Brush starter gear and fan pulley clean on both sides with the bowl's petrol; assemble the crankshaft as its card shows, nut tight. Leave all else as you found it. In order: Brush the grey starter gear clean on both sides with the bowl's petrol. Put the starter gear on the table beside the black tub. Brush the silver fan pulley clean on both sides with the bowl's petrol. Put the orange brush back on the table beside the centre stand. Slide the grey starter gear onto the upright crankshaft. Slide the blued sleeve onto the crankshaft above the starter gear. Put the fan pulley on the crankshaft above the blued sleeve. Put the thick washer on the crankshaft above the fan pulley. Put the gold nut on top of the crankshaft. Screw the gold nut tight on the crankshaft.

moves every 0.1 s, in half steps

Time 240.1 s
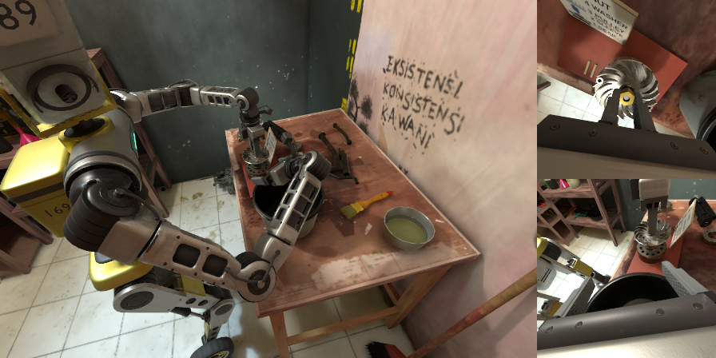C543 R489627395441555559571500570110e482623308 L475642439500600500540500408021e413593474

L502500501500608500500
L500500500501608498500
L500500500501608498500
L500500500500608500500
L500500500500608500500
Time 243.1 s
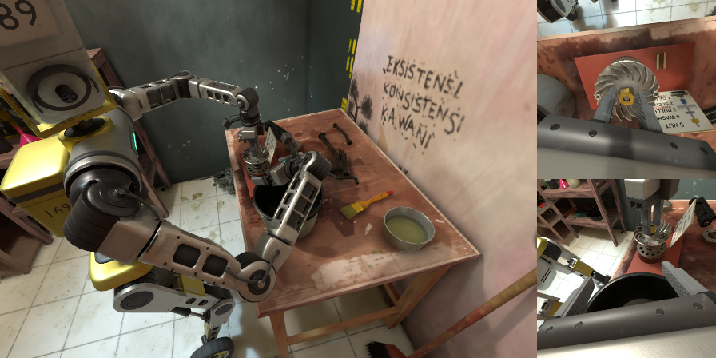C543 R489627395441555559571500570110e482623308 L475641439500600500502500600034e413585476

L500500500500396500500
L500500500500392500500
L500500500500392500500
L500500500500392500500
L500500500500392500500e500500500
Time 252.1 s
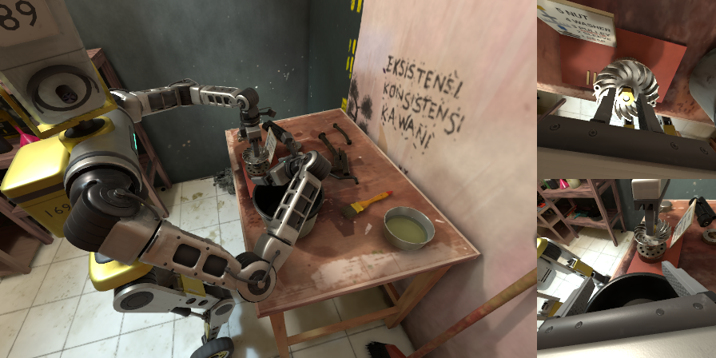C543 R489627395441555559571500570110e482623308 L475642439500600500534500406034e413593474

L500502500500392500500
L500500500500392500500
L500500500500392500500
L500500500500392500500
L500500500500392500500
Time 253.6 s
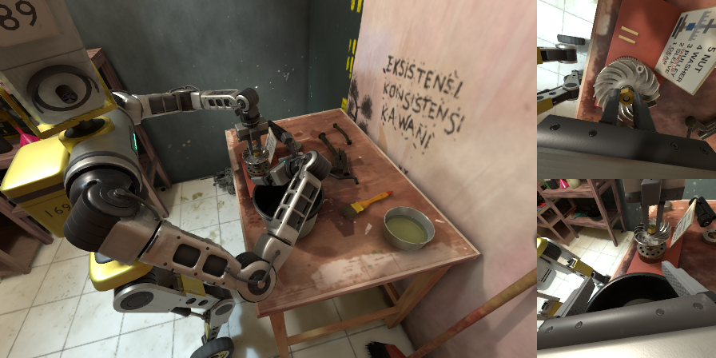C543 R489627395441555559571500570110e482623308 L475642439500600500593500536021e412598472

hold
L500500500500544500500
L500500500500590500500
L500500500500606500500
L500500500500606500500
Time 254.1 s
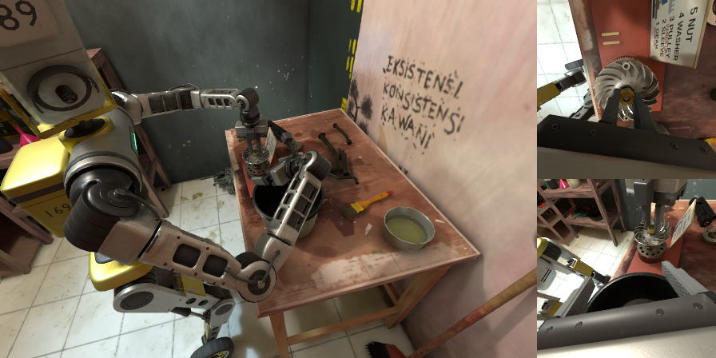C543 R489627395441555559571500570110e482623308 L475642439500600500599500485021e412597473

L500500500500608500500
L500500500500608500500
L500500500500608500500
L500500500500608500500
L500500500500608500500
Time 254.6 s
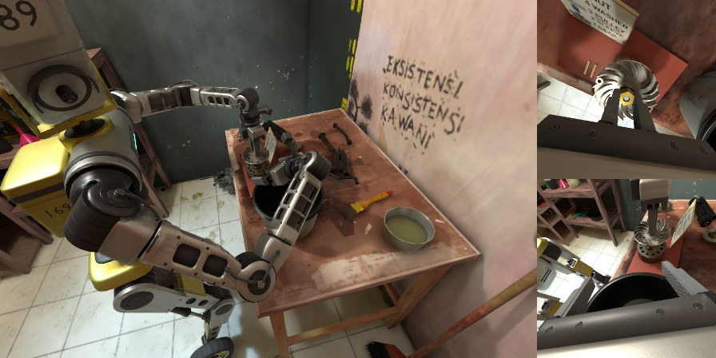C543 R489627395441555559571500570110e482623308 L475642439500600500541500409021e413593474

L500500500500608500500
L500500500500608500500
L500500500500610500500
L500500500500610500500
L500500500500608500500
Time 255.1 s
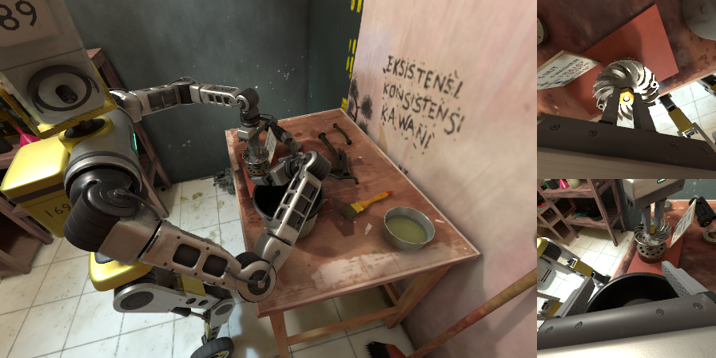C543 R489627395441555559571500570110e482623308 L475642439500600500444500417021e413591475

L500500500500608500500
L500500500500608500500
L500500500500608500500
L500500500500608500500
L500500500500608500500
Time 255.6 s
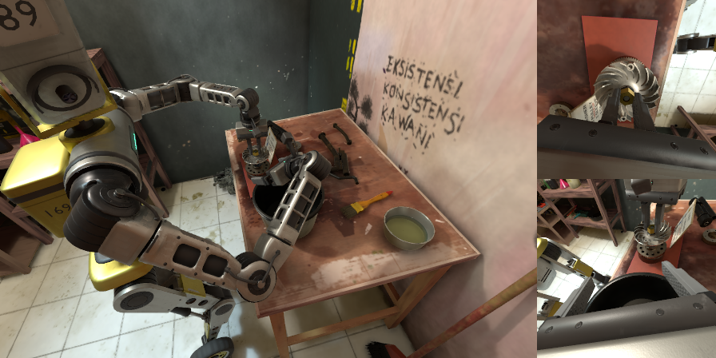C543 R489627395441555559571500570110e482623308 L475642439500600500400500503021e413589475

L500500500500608500500
L500500500500608500500
L500500500500608500500
L500500500500608500500
L500500500500608500500
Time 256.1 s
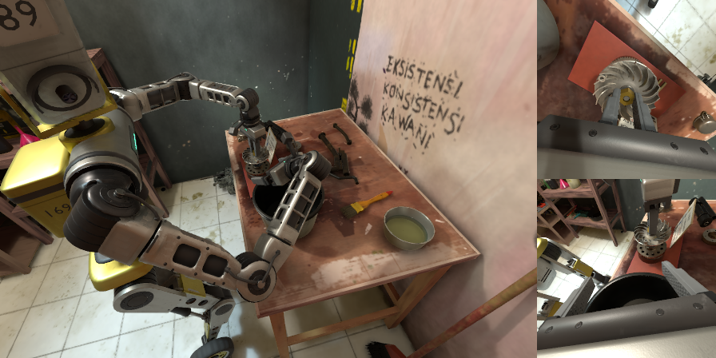C543 R489627395441555559571500570110e482623308 L475642439500600500449500586021e413587475

L500500500500608500500
L500500500500602500500
L500500500500564500500
hold
L500500500500504500500
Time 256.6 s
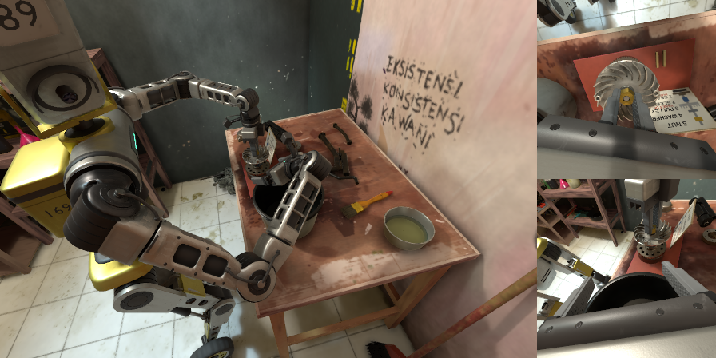C543 R489627395441555559571500570110e482623308 L475642439500600500515500599021e413585476

hold
hold
L500500500500500500513
hold
hold
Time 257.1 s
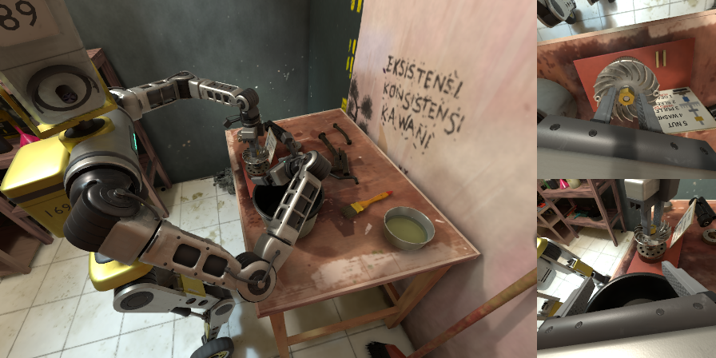C543 R489627395441555559571500570110e482623308 L475642439500600500515500599034e413585476

hold
L500500500500492500500
L500500500500454500500e503496499
L500500500500414500500
L500500500500396500500
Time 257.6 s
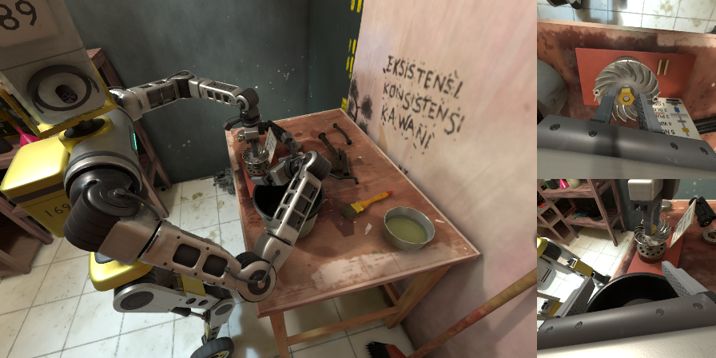C543 R489627395441555559571500570110e482623308 L475642439500600500483500598034e413585476

L500500500500394500500
L500500500500392500500
L500500500500392500500
L500500500500392500500
L500500500500392500500
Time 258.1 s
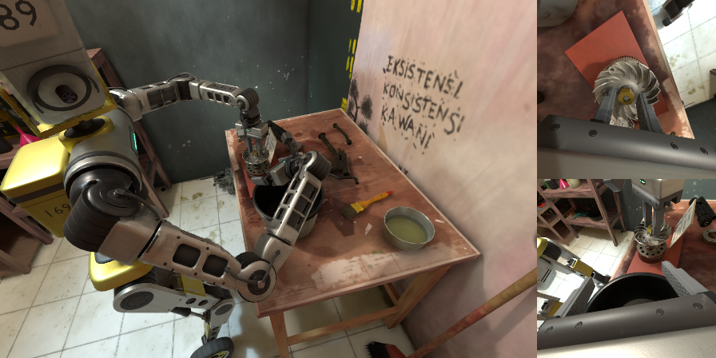C543 R489627395441555559571500570110e482623308 L475642439500600500408500539034e413587475

L500500500500392500500
L500500500501392498500
L500500500501392498500
L500500500500392500500
L500500500498392499500
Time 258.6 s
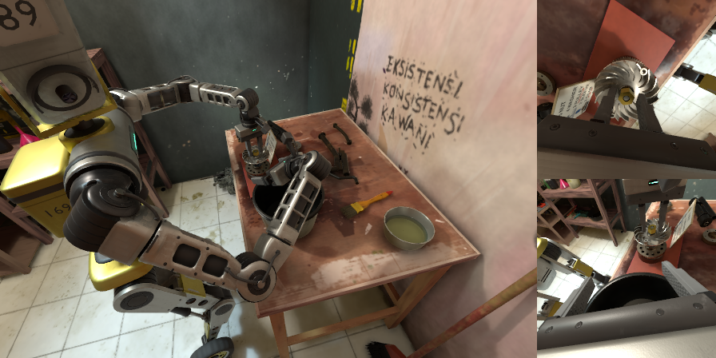C543 R489627395441555559571500570110e482623308 L475642439500600500418500443034e413590475

L500500500500392500500
L499500502500392500500
L500500500500392500500
L500500500500392500500
L500500500500392500500
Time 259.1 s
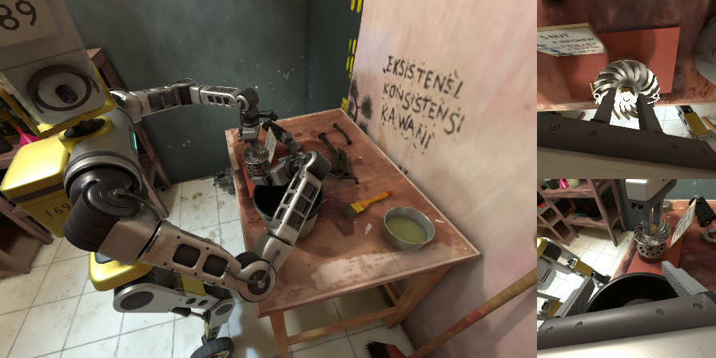C543 R489627395441555559571500570110e482623308 L475642439500600500505500400034e413593474

L500502500500392500500
L500500500500392500500e501504498
L500500500500392500500
L500500500500392500500
L500500500500392500500
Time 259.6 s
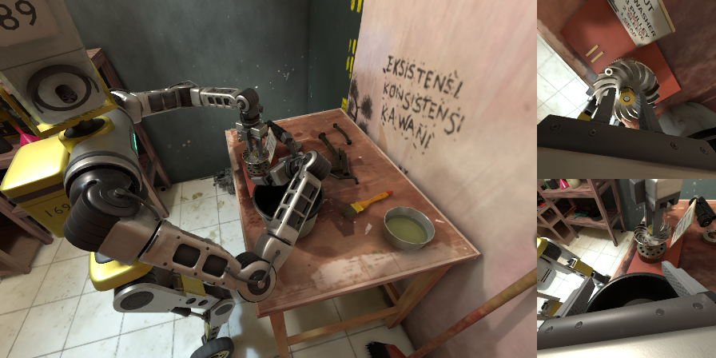C543 R489627395441555559571500570110e482623308 L475642439500600500587500451034e412595474

L500500500500392500500
L501500498500392500500
L501500498500400500500
L500500500500436500500
hold
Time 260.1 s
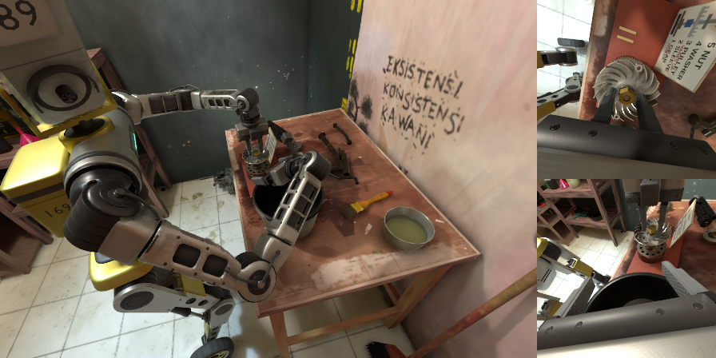C543 R489627395441555559571500570110e482623308 L475642439500600500594500535034e412598472

L500500500500496500500
hold
L500500500500500500466
hold
hold
